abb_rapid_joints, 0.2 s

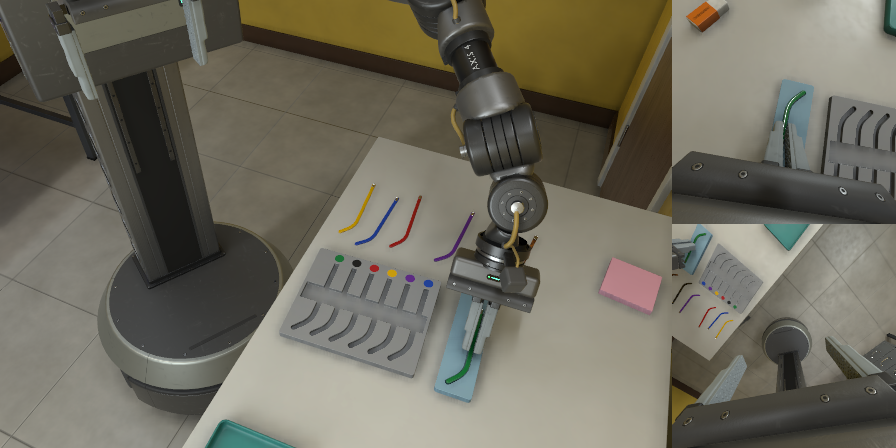R joints 158 1 -138 102 -29 59 -166, 452 -72 1187, 0 0 -100, 0 -100 0, 110. L joints 91 18 -127 49 -28 29 88, 755 200 826, 29 -40 -87, -81 -59 0, 5. Torso joints 686. Camera 1006 -189 1514, -57 37 -73, 54 84 0
T_ROB_R: MoveAbsJ [158.3,0.7,-138.0,102.0,-29.5,58.5,-166.1], vmax, fine, tool0;
T_ROB_R: g_MoveTo 110.0;
T_ROB_L: MoveAbsJ [90.7,17.7,-127.0,48.9,-28.1,28.8,88.2], vmax, fine, tool0;
T_ROB_L: g_MoveTo 5.1;
Set_torso [686.4];

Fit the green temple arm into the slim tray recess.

T_ROB_L: MoveAbsJ [90.6,17.2,-127.3,48.0,-28.5,29.6,88.2], vmax, fine, tool0;
T_ROB_L: g_MoveTo 15.1;
